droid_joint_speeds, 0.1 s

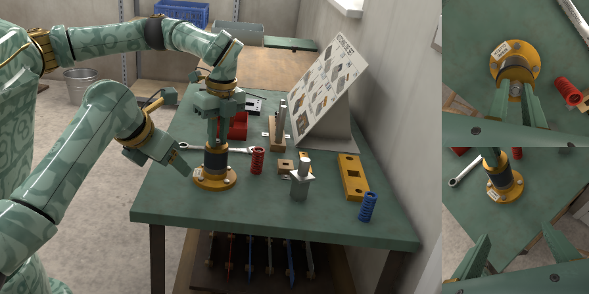R joints 88 25 -59 111 -138 94 -13, 545 15 131, 29 57 -77, 89 -47 0, 74. L joints 118 31 -93 81 136 -114 40, 611 178 111, 1 0 -100, 73 68 1, 18. Torso joints 172. Base. Camera 743 -622 535, -13 87 -48, 98 19 7

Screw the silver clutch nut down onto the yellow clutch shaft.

[0.00, 0.00, 0.00, 0.00, 0.00, 0.00, 0.00, 0.33, -0.26, -0.05, 0.41, -0.02, -0.04, -0.45, -1.82, 1.00, 0.000, 0.000, 0.000, 0.00]
